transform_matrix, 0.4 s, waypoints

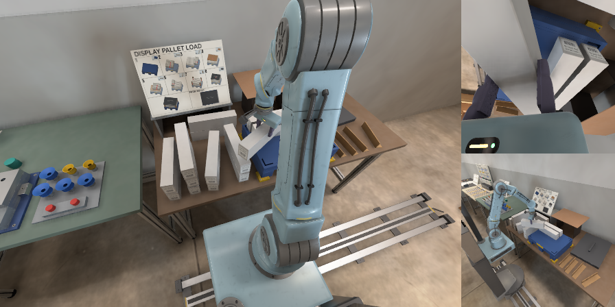R 470 -100 262, 0 1 -100, 87 50 1, 48. Base. Camera 11 163 770, 57 -17 -80, -29 -96 0
matrix: -0.496 0.868 0.004 0.470 0.868 0.496 0.008 -0.100 0.005 0.008 -1.000 0.262; gripper: 0.048
base: 0.000 0.000 0.000

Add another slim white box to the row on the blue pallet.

matrix: -0.074 0.997 0.012 0.506 0.997 0.074 0.002 -0.229 0.001 0.012 -1.000 0.250; gripper: 0.039
